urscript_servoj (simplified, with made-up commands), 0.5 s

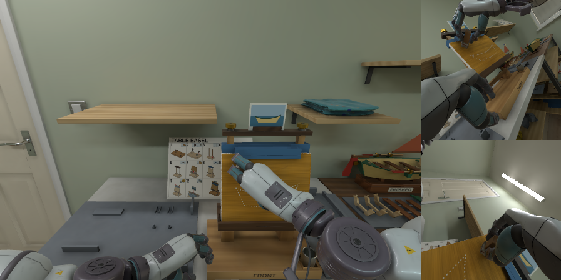R joints 116 65 -98 138 -36 -45 71, 682 -87 1135, 96 15 -24, 8 69 72, 18, tips 21 40 152, 33 78 154, 9 78 154. L joints 105 60 -100 133 0 -32 77, 613 34 892, 38 -37 -85, -60 60 -53, 38, tips 22 -29 154, 34 -87 155, 9 -87 155. Torso joints 397. Base. Head 0 20. Camera 242 0 1388, 94 0 -34, 0 -100 0
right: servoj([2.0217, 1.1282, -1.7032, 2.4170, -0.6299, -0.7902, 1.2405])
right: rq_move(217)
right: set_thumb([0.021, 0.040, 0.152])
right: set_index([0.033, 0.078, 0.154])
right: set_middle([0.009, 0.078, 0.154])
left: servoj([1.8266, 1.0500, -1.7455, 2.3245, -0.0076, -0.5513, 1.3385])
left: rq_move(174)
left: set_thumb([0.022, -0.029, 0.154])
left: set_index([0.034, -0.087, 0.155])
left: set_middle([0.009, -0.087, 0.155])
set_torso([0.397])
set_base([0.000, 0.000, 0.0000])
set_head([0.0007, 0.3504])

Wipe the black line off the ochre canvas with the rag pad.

right: servoj([1.9753, 1.2202, -1.6682, 2.4096, -0.7050, -0.7014, 1.3111])
right: rq_move(249)
right: set_thumb([0.024, 0.071, 0.140])
right: set_index([0.031, 0.061, 0.148])
right: set_middle([0.008, 0.061, 0.147])
left: servoj([1.8269, 1.0512, -1.7452, 2.3236, -0.0073, -0.5486, 1.3390])
left: set_index([0.034, -0.086, 0.155])
left: set_middle([0.009, -0.088, 0.155])
set_head([-0.0017, 0.3513])
